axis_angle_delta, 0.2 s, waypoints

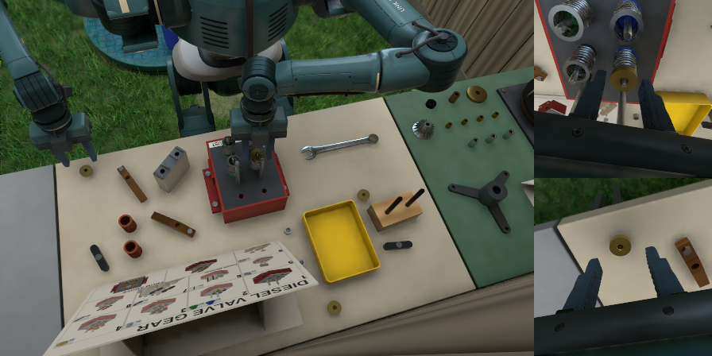R 186 -421 60, 16 0 -99, 1 100 0, 52. L 322 -24 142, 17 -3 -98, 18 98 0, 39. Base. Camera 711 -156 881, -40 16 -90, 28 96 5

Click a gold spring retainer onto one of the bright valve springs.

right position: 0.0 0.0 -0.1
left position: -0.1 0.1 0.0; rotation: 0.94 -0.19 -0.27 0.3; gripper: 4.1
